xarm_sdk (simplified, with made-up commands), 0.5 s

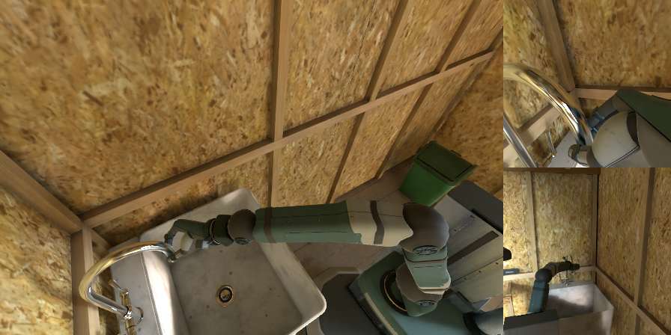R 656 -380 1097, 79 11 -60, 14 -99 1, 13, tips 18 30 124, 20 55 124, 4 59 125. Camera 565 -47 1704, -30 -59 -74, -87 49 -3
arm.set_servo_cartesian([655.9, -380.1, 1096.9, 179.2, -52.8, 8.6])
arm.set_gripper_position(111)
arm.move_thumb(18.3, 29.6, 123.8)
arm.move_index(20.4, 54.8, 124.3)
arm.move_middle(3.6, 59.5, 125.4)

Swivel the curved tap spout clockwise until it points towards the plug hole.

arm.set_servo_cartesian([652.9, -359.1, 1098.0, 180.0, -52.7, 9.3])
arm.set_gripper_position(0)
arm.move_thumb(13.6, 39.1, 121.1)
arm.move_index(20.1, 49.6, 122.4)
arm.move_middle(4.3, 55.1, 124.0)
